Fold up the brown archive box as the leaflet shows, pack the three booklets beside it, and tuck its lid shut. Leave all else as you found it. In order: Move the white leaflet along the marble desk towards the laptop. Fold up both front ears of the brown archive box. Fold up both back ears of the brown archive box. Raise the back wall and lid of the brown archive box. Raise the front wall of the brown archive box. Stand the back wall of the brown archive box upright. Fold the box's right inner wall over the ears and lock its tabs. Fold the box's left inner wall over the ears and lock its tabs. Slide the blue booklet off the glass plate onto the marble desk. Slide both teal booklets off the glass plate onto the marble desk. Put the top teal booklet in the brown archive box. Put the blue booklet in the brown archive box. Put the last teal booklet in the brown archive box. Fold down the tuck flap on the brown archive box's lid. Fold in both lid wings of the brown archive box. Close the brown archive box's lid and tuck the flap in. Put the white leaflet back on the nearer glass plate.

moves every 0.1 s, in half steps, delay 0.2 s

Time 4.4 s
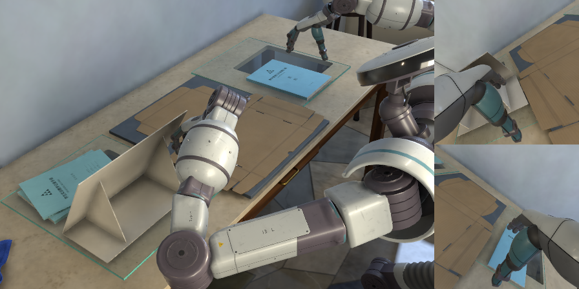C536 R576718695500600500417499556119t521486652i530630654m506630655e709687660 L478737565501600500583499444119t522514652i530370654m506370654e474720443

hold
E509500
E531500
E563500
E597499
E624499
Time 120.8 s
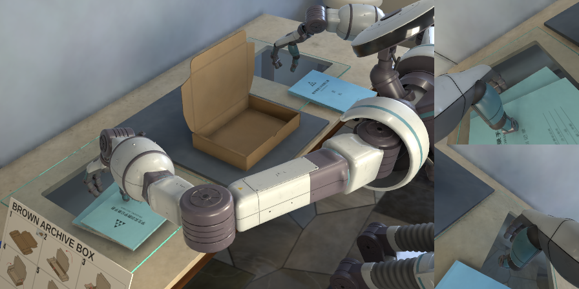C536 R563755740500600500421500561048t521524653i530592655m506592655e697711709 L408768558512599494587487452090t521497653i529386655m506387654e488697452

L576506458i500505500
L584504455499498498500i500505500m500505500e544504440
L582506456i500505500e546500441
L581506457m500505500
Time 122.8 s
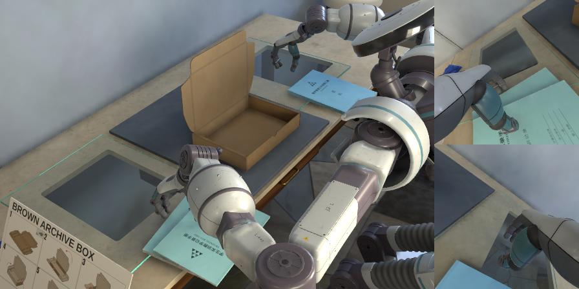C536 R563755740500600500421500561048t521524653i530592655m506592655e697711709 L463763530512599494588486455086t522495653i529389655m506389654e524702414

L462460535504504505500t499489500i500499499
L441474554505506509500t500489500
L425488569506508511500t500499500i500502500m500502500
L418494574507508512500t501491499i500510501m500507500
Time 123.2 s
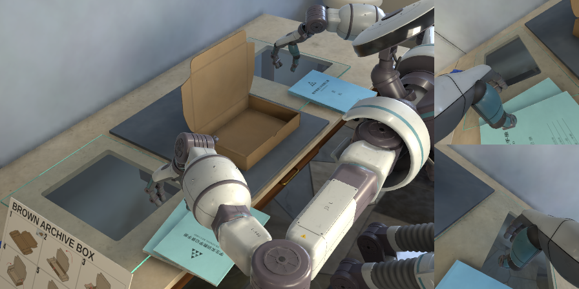C536 R564755740500600500421500561048t521524653i530592655m506592655e697711709 L457754535509599496588490453074t521483653i530387654m506388654e517700419

L423496570507508512500t500502500i500505500m500503500
L452498543505504509500t500499500i500505500m500504500
L484498515t500500501i500505500m500506501
Li500509500m500509500
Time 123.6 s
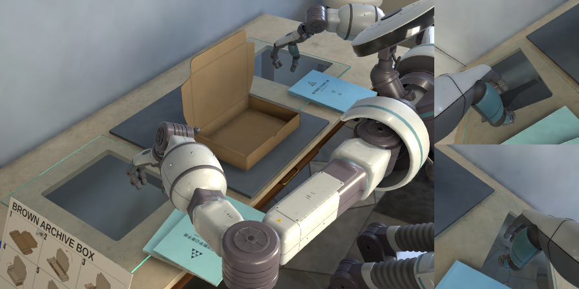C536 R563755741500600500421500561048t521524653i530592655m506592655e697711709 L440752550502600500585498448064t522478653i530394655m506393654e505698430

Lt500498500i500511500m500511500
Li500502500m500501500
Lt501486497i500507499m500504499
Lt500501500i500502500m500502500
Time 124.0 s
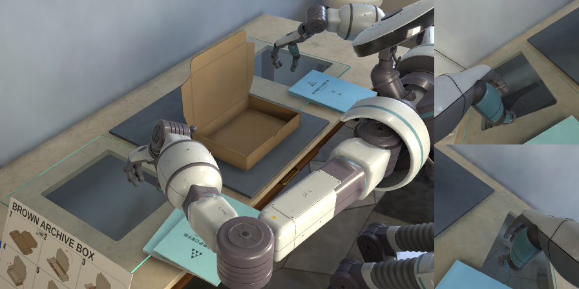C536 R564755740500600500421500561048t521524653i530592655m506592655e697711709 L440752551500600500586500448053t522477653i530404655m506403654e506698429

Lt499502500i500504500m500505500
R500496500 L500496500t499504501m500500501
R500484500e498508497 L500484500t500490498i500507499m500502499e502488499
R500468500e496506495 L500468500t500501500i500501500m500501500e502478499
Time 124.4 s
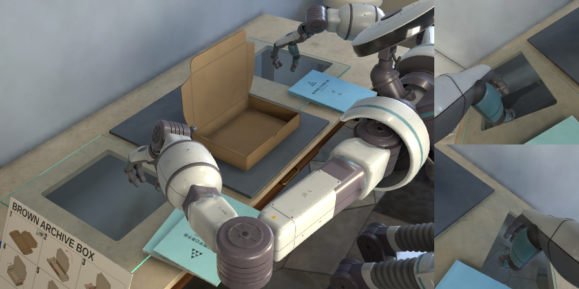C536 R564755740500600500421500561048t521524653i530592655m506592655e697711709 L440752551500600500586500448048t521475653i530407655m506406654e506698429

R502458499e495498494 L500456500i500499500m500502500e502474499
R500448500e493492495 L500448500e500472500
R500450500501500502500e493486495 L500450500500500500500e501470502
R500458500e496482495 L500460500e502470499
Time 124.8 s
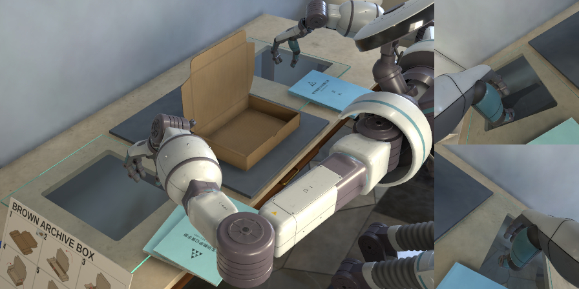C536 R563747740500600500421500561048t521524653i530592655m506592655e696711708 L440744551500600500586500448046t521474653i530409654m506407654e506693430

R500462500e495482497 L500462500e502470499
R500464500e492484496 L500464500e500472500
R500462500e492484496 L500462500e501472502
R500460500e492482496 L499460498e501472502
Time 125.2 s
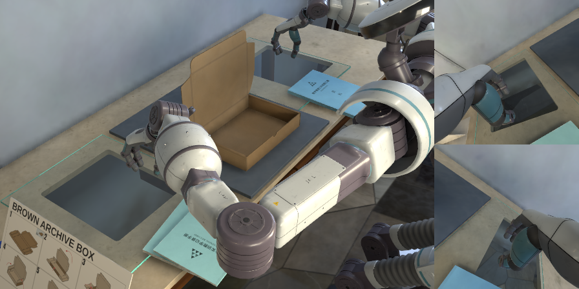C536 R563737740499600501421499561048t521524653i530592655m506592655e695707707 L440735551500600501586500448047t521476653i530408654m506407654e506686430

R500462500e492482496 L500460500e501474502
R500466500e491484495 L500466500e500476503
R500468500499500498500e491486495 L498468501e501476502
R500478500e491492492 L500478500e501478502
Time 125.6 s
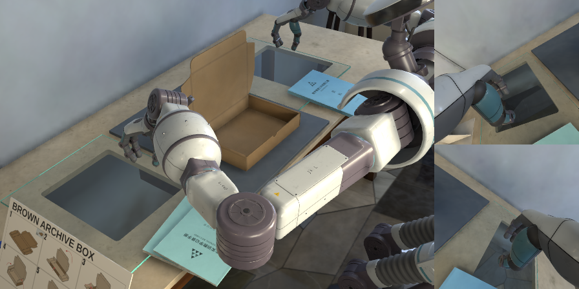C536 R563729740499600501421499561048t521524653i530592655m506592655e694703706 L440726551500600500586500448047t521476653i530408654m506407654e506680430

R500494500e492508493 Le504494502
Re492514496
hold
hold
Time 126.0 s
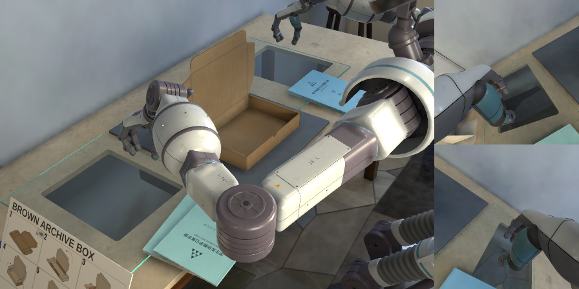C536 R564726740500600500421500561048t521524653i530592655m506592655e692704705 L440723550500600500586500448047t521476653i530408654m506407654e506678430

L500498500
hold
B495499500
B485497499
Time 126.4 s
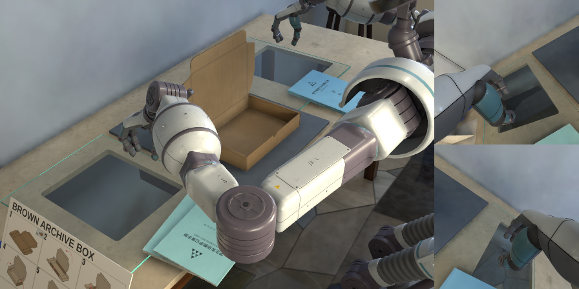C536 R563726740500600500421500561048t521524653i530592655m506592655e692704705 L440723551500600500586500448047t521476653i530408654m506407654e506678430

B473495499
B461493498
B451491498
B444490498
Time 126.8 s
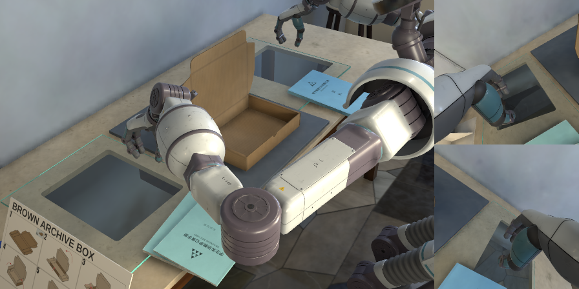C536 R570726737501600500421501561048t521524653i530592655m506592655e702704700 L446723548500600500585500448047t521476653i530408654m506407654e515678426

B440489498
B437489497
B437489497
B440489498
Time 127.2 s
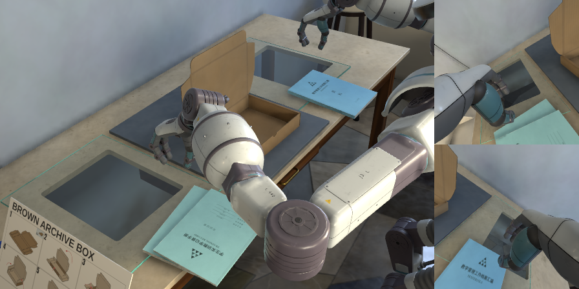C536 R595726726500600500421500562048t521524653i530592655m506592655e726704687 L469723537500600500585500447047t521476653i530408654m506407654e538678414

B446490498
B453491498
B462493498
B473495499
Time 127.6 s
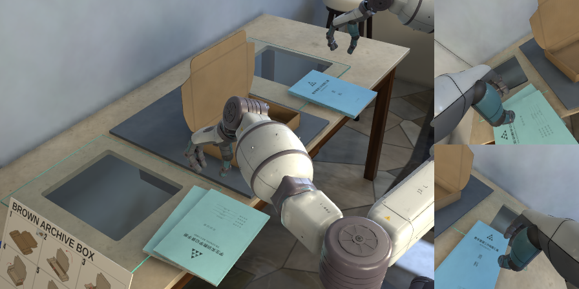C536 R620725713500600500422500562048t521524653i530592655m506592655e749704675 L493722526500600501585501447048t521476653i530408654m506407654e559678403

B486498499
L494504502499500498500
hold
hold
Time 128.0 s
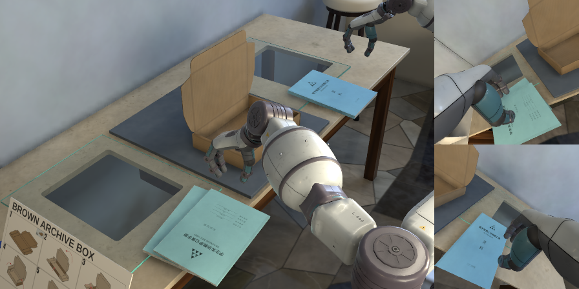C536 R630725709499600500422499562048t521524653i530592655m506592655e757704671 L502722521499600501584501446048t521476653i530408654m506407654e565678400

hold
hold
hold
hold
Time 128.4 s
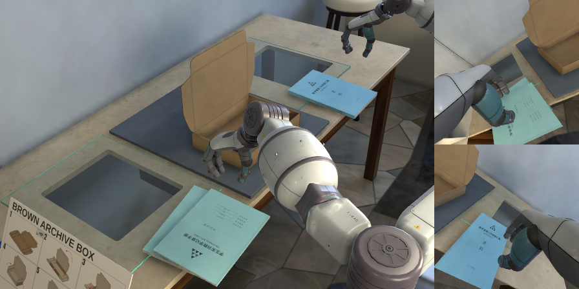C536 R628726709500600500422500562048t521524653i530592655m506592655e756704671 L501723522500600500584500446048t521476653i530408654m506407654e565678400

hold
hold
hold
R512532480511500514500m500499499e561472486 L510534481509500514500t500499500i500502500m500502500
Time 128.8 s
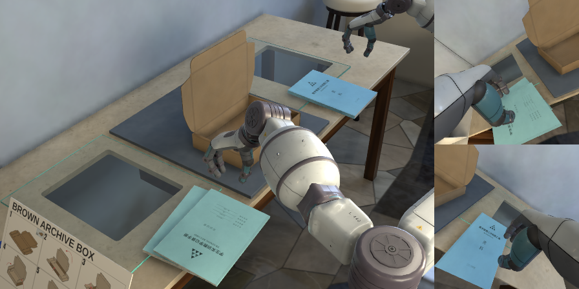C536 R628726709500600500422500562048t521524653i530592655m506592655e756704671 L501723522500600500584500446048t521476653i530408654m506407654e565678400

R522568461522502526500t500505500i500497500m500498500e612444473 L518570462517500527500t500496500m500501500
R531574449521500529500t500502500i500498500e608444468 L527576454520500530500t500499500i500501500m500501500
R526564453520498528500t500505500i500497500m500498500 L525566461517500527500t500496500i500502500m500501500
R518564462519500526500t500499500i500499500m500499500 L520566468516500523500t500501500i500499500m499500500
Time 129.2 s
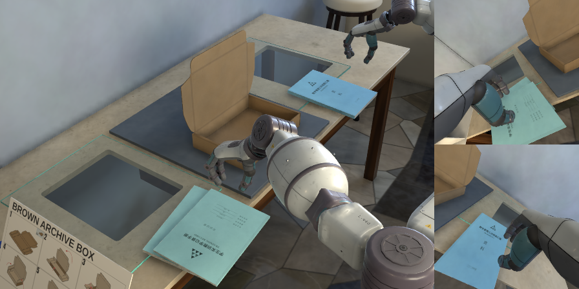C536 R631735705489599510423485562045t522526653i530591655m506591655e773696667 L502732517487599507584514447044t521474653i530410654m506409654e575669390

R515564467516500523500i500501500 L516566472515502521500t500498500i500501500m500501500
R516558466515500521500i500501500 L516560472513502523500t500502500i500499500
R518554465515500521500 L516556469513500523500
R517554468516500520500 L516556472514500520500
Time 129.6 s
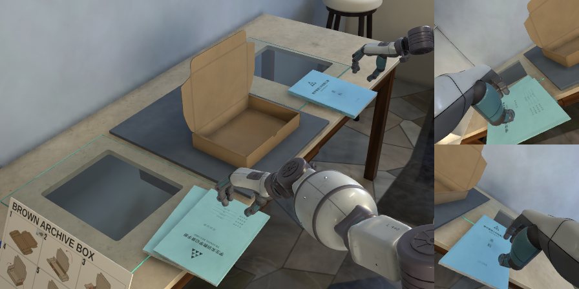C536 R634747697471593523427463558043t521526653i530590655m506590655e784692662 L506745511470594519579535450043t521473653i530410654m506409654e581662385

R516554472518500522500 L514558473515500521500
R515556475517500525500e515534480 L513558474513500523500
R515556475517500525500e514548476 L514558476515500524500
R512554480521500526500e513570469 L512558480517500527500
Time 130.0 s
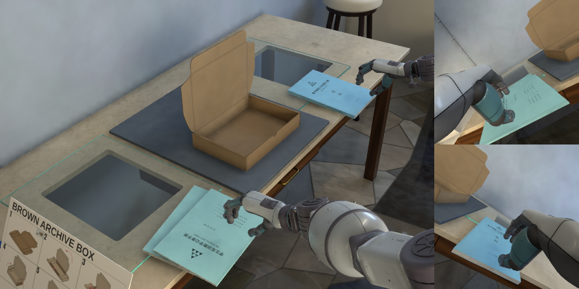C536 R637759690457584534434445552044t521526653i530590655m506590655e789696658 L509757505456585528572553454044t521474653i530409654m506410654e582664385

R510554487524502529500m500501500e515602452 L511560486520500530500i500501500
R506552495524502529500t500501500i500498500m500498500e517624432 L508558491521500532500t500499500m500501500
R496540508521502526500t500505500i500495500m500494500e506622431 L496546501519500533500t500495500i500504500m500505500
R481524518520502525500t500508500i500492500m500491500e487604446 L482530512518500532500t500492500i500507500m500508500
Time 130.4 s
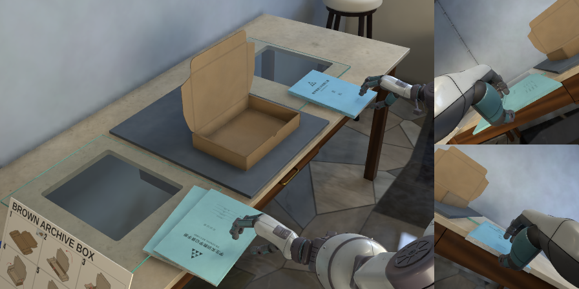C536 R639770686441567545447426541044t521526653i530590655m506590655e792715648 L512769501440570539559572463044t521474653i530410654m506410654e577675389

R467508527516502520500t500511500i500490500m500495500e471586464 L468514521516498526500t500490500i500510500m500510500
R462500529513500515500t500503500i500495500m500494500e465566479 L462500523514498520500t500498500i500501500m500501500
R475498520506500511500t500498500i500495500m500495500 L474496516507498512500t501489498i500507499m500503499
Ri500495500m500495500 Lt500501500i500502500m500502500
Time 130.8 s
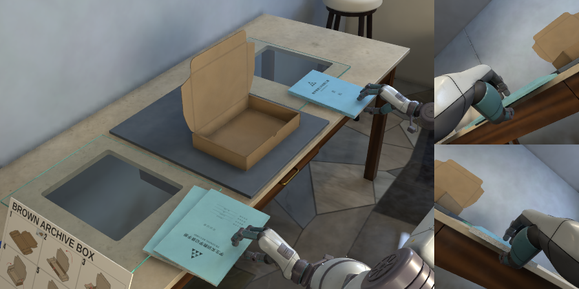C536 R634773690432550554460414531028t522533653i530581655m506582655e787734639 L507774504427550547542587473027t521466653i530418654m506419654e571689395

Ri500495500m500494500 L500498500t500498500i500504500m500504500
Ri500495500m500494500 Lt500505501i500503501m500504501
Ri500495500m500494500 Li500504500m500504500
Ri500495500m500494500 Li500505500m500505500
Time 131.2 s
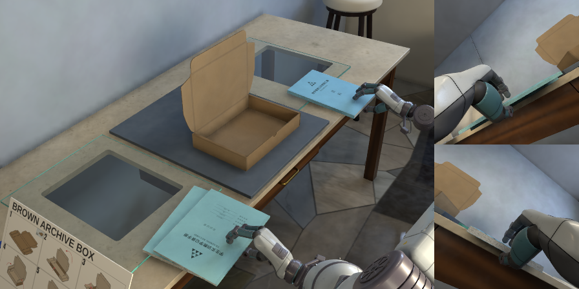C536 R632773692431547554463412529025t521530653i530575655m506575655e786736639 L505773505425546548539589475023t522465653i530421654m506421654e570690396

Ri500494500m500499500 Lt500501500i500505500m500505500
Rt500503500i500499500m500498499 Li500505500m500505500
Rt501514497i500493497m500495497 Li500505500m500505500
Rt502526494i499486494m500491496 Li500505500m500505500
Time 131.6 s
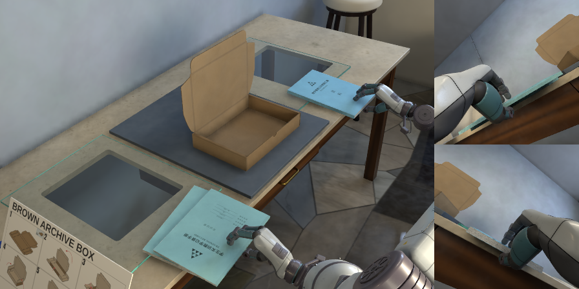C536 R632773692431547555463412529023t521528653i530571655m506572656e786736639 L505773505425546548539589475020t522467653i530427655m506427655e571690396

Rt503533490i499481491m501488494 Li500505500m500505500
Rt503530491m501487494 Li500506500m500505500
Rt503526492i500481491m501486493 Lt500493499i500504498m500501499
R498506501497500497500t502524493i500480492m501485493
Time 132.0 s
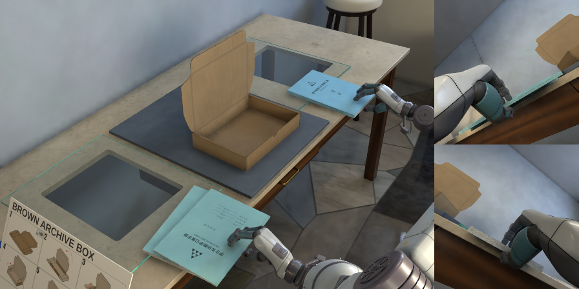C536 R632772692430546555464411528016t522536652i529571654m506573655e786736639 L505773505425546548539589475015t522467653i530432655m506432655e571690396

Lt500490499i500505498m500503498
hold
Lt501491498i500507498m500505498
Lt501490498i500507497
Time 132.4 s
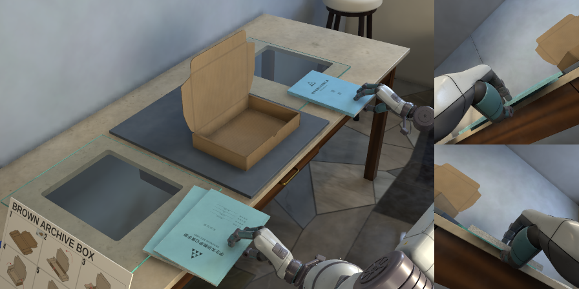C536 R632772692430545556465411527015t522536652i531571655m506573655e786736638 L505773505425546548539589475012t521464653i530433655m506431655e570690396

Li499508497m500506498
Lt501489498
Lt501488497i499509497
hold
Lt501486497m501507497
Lt501485496i500510496
hold
Lt501484495i500511495m500508496
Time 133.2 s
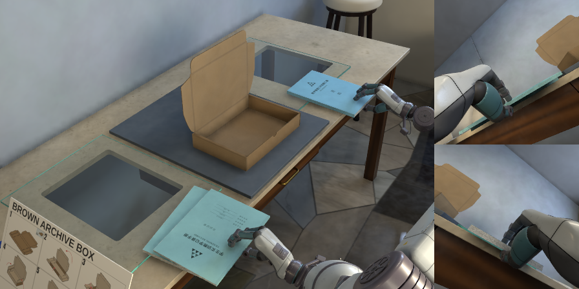C536 R632772692430544555465410527015t522536652i531571655m506573655e786737638 L505773505424545548538589476010t522463653i530434655m506432655e570690397

Lt501483495i500512495
hold
Lt502481495i499512495m501509496
hold
Lt502480495i499513495
L497486503t502479494i500514494
L495458504496502493500
Rt502523493i498479491m500484492 L489428506493500488500t502478494i499516494m501510495
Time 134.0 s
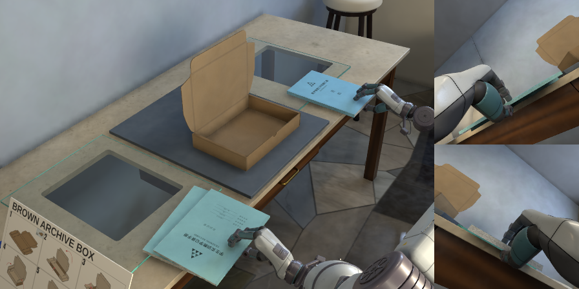C536 R632772692430544555465410527015t522536652i531571655m506573655e786737638 L505773505424544548537590476009t522462653i530434654m506432655e571690396

L484404508489500483500
L473392517488500479500t501479493i498516493m500509495
L461388524485500476500t502477492i499519492m500510496
L452394529485502476500t503476492
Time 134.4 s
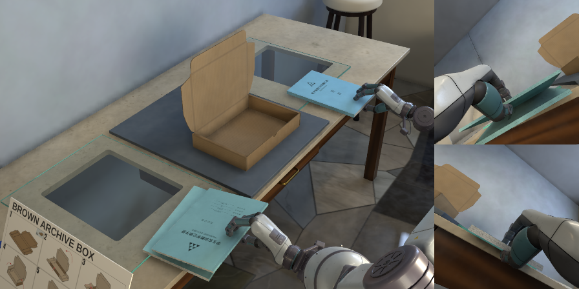C536 R632772692430544555465410527015t521536652i528571654m505573655e786736638 L502757507428553545545585471003t522459652i530436654m507435654e576675389

L447400533485502476500e517468486
L453400531488500482500t502474490i495518491m501509495e512484490
L466390522493500488500t502472490
L480388516495502494500
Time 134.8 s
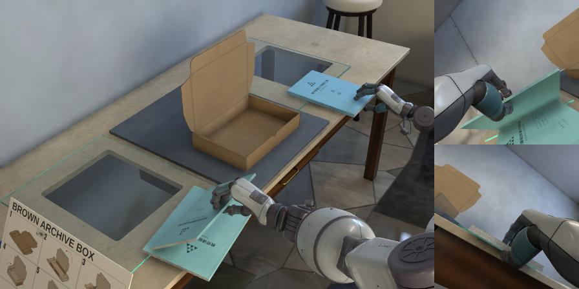C536 R632772692430544555465410527015t521536652i528571654m505573655e786736638 L492735513440570539559572463001t523459652i535438654m506437654e580667386

L490388519t505475491m500512493
L497404534500502500500
L503430554502504499500
L509454578500508500500
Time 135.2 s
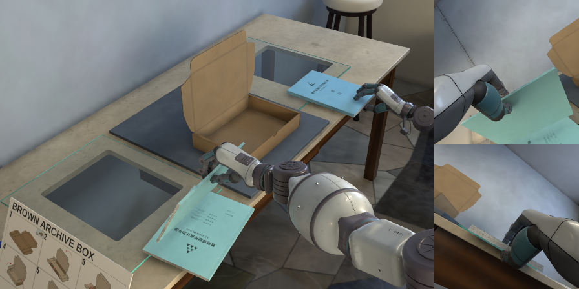C536 R632772692430544555465410527015t521536652i528571654m505573655e786736638 L488712518443574536562567459001t520457652i528436654m506436654e581664385

L516474598501512502500
L520484610503512503500
Rt502523494 L523488613503512503500
L524488615503512503500
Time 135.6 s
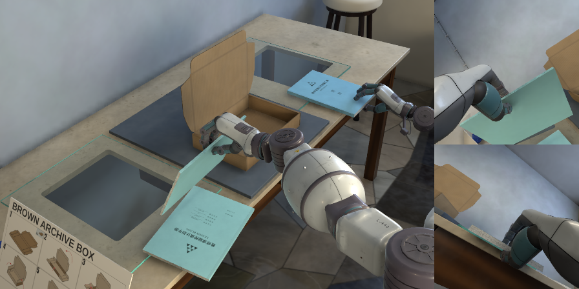C536 R632772692430544556465410527015t521536652i528571654m505573655e786736638 L490703536447574540559567455001t520457652i528436654m506436654e570674395

L524488615503512503500e441550579
L523488613503512503500e445546581
L524488612503512503500e449542586
L527494609501514502500e454538586
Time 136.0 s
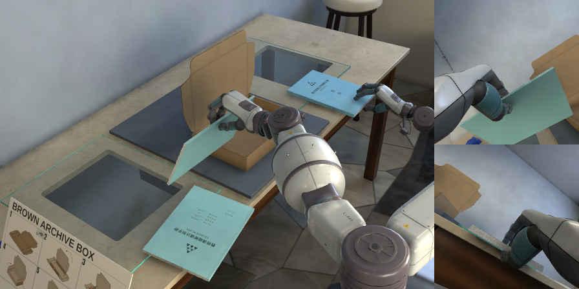C536 R632772692430544556465410527015t521536652i528570654m505573655e786736638 L496701561449573546554568451001t520457652i528436654m506436654e557686412

L529492608501516502500e459530585
R501504502 L534496604501516502500e465530583
L540500599501516502500e471528578
L543504597503518500500e475524574
